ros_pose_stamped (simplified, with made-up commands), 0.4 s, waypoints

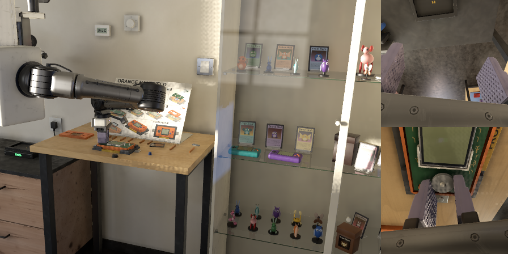R 351 -171 38, 0 0 -100, -84 -54 0, 25. L 413 443 262, 0 0 -100, 0 -100 0, 94. Base. Camera -774 -1432 527, 79 56 -25, 58 -81 3
right_pose: {position: {x: 0.3510, y: -0.1715, z: 0.0381}, orientation: {x: -0.878, y: 0.478, z: -0.001, w: 0.000}}
right_gripper: {position: 0.0247}
left_pose: {position: {x: 0.4125, y: 0.4430, z: 0.2621}, orientation: {x: -1.000, y: 0.000, z: 0.000, w: 0.000}}
left_gripper: {position: 0.0940}
base: {forward: 0.0000, left: 0.0000, turn_left: 0.000}

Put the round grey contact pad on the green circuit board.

right_pose: {position: {x: 0.3510, y: -0.1715, z: 0.0351}, orientation: {x: -0.878, y: 0.478, z: -0.001, w: 0.000}}
right_gripper: {position: 0.0397}
base: {forward: -0.0001, left: 0.0001, turn_left: 0.000}
